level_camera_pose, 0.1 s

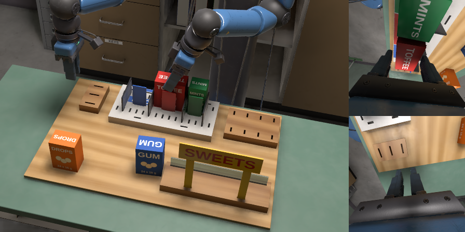R -246 924 1114, 0 100 0, -22 0 -98, 20. L 38 940 1122, -36 93 8, -22 0 -98, 66. Base. Camera 1078, 3 70 72, 100 -5 0
R439731528500600500478500402020 L509735531464593508478500402066 B500500500

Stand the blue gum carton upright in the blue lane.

L510729530
